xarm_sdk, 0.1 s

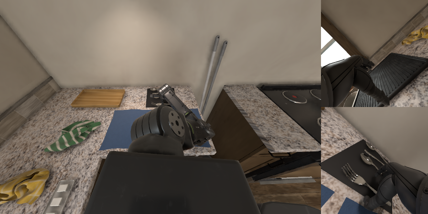R 83 -678 954, -1 0 -100, 3 -100 0, 39, tips 13 4 101, 13 76 103, 5 37 62, -8 34 55, -18 33 50. L 418 230 1023, 53 -1 -85, -85 0 -53, 81, tips 13 10 103, 18 -89 104, 3 -90 105, -11 -90 102, -24 -88 86. Base. Head -86 46. Camera 56 -81 1513, 5 -69 -72, -100 -7 0
right.set_servo_cartesian([82.8, -677.8, 954.0, 179.9, 0.3, 1.7])
right.set_gripper_position(415)
right.move_thumb(13.1, 4.1, 100.6)
right.move_index(13.0, 75.6, 103.4)
right.move_middle(5.1, 36.6, 61.5)
right.move_ring(-8.4, 33.7, 54.6)
right.move_little(-17.8, 33.0, 49.9)
left.set_servo_cartesian([417.8, 229.5, 1023.2, -148.3, -0.3, -90.1])
left.set_gripper_position(850)
left.move_thumb(12.7, 10.3, 103.3)
left.move_index(17.7, -89.0, 104.3)
left.move_middle(3.3, -89.5, 105.3)
left.move_ring(-10.5, -90.1, 102.1)
left.move_little(-23.6, -87.9, 85.7)
base.move(0.0, 0.0, 0.0)
head.move(-85.8, 45.9)

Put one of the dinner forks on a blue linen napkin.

right.set_servo_cartesian([81.8, -678.4, 952.5, 179.9, 0.3, 1.7])
right.set_gripper_position(399)
right.move_thumb(13.1, 5.4, 94.5)
right.move_index(13.0, 74.2, 96.7)
right.move_middle(5.1, 36.6, 62.5)
right.move_ring(-8.4, 33.7, 55.1)
right.move_little(-18.0, 33.1, 50.4)
left.set_servo_cartesian([417.7, 229.7, 1023.1, -148.3, -0.4, -90.1])
base.move(-0.1, 0.0, 0.0)
